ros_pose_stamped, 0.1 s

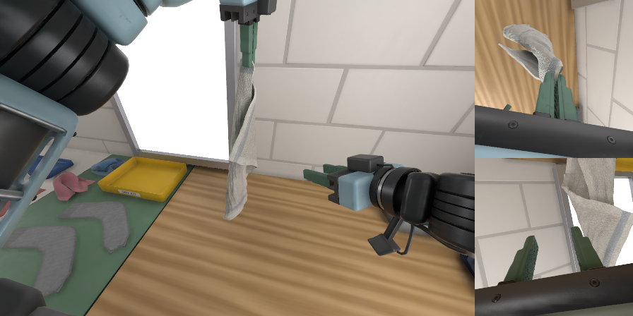R 470 -101 1176, 77 47 -44, -53 85 -1, 45. L 565 80 1383, 31 2 -95, 89 -36 28, 2. Base. Head 12 34. Camera 165 19 1398, 81 17 -56, 21 -98 0
right_pose: {position: {x: 0.4696, y: -0.1012, z: 1.1762}, orientation: {x: -0.234, y: 0.815, z: 0.142, w: 0.510}}
right_gripper: {position: 0.0447}
left_pose: {position: {x: 0.5652, y: 0.0795, z: 1.3826}, orientation: {x: 0.814, y: 0.559, z: 0.137, w: 0.079}}
left_gripper: {position: 0.0024}
base: {forward: 0.0000, left: 0.0000, turn_left: 0.000}
head: {pan: 0.211, tilt: 0.595}

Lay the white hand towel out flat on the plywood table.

right_pose: {position: {x: 0.4640, y: -0.0900, z: 1.1801}, orientation: {x: -0.227, y: 0.815, z: 0.138, w: 0.515}}
left_pose: {position: {x: 0.5633, y: 0.0791, z: 1.3837}, orientation: {x: 0.771, y: 0.618, z: 0.126, w: 0.086}}
left_gripper: {position: 0.0000}
base: {forward: 0.0001, left: 0.0000, turn_left: 0.000}
